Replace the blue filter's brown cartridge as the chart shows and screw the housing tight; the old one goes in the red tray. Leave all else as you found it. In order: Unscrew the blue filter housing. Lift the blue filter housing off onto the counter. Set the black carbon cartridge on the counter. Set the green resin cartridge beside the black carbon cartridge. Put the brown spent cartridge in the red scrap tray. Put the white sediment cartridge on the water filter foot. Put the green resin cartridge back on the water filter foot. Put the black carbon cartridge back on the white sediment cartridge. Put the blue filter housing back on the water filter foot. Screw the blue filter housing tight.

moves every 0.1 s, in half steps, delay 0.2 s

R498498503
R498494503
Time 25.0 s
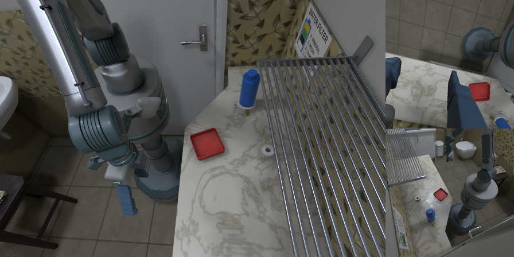C555 R451636304499600500510500600090e430504369

R499482502e501486498
R499468502e501470496
R499456502e500458497
R498448503e499456502
R498444503e497456505
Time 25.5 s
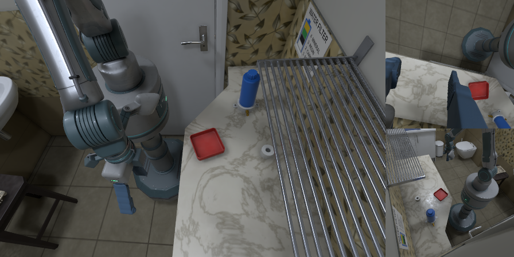C555 R451631304499600500510500600090e430501369

R497452500e500460500
R497458500e501462496
R499460502e501462496
R498458503e501460498
R498456503e501460498
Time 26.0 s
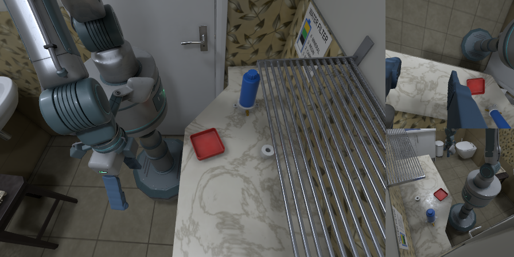C555 R451619304499600500510500600090e430489370

R498456503e501460498
R498458503e501462496
R498458503e501460496
R498462503e503460492
R498474503e504468488
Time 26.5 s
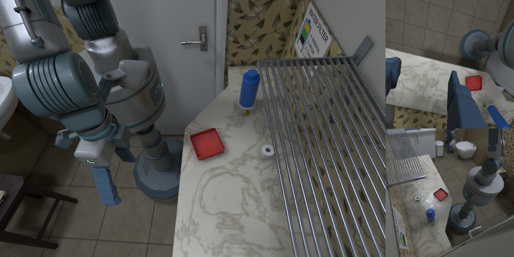C555 R451608304499600500510500600090e430478370

R499488502
hold
hold
hold
hold
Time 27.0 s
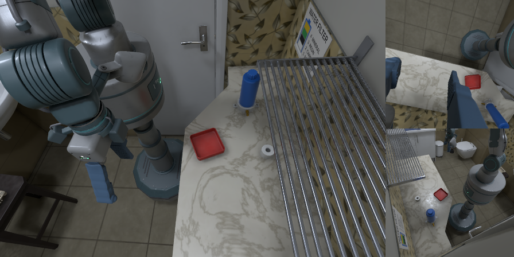C555 R451604304499600501510500600090e431472368

R510496524498496499500
R526496547498490499500
R543496574498482499500
R555498592500476500500
R562498604501470498500
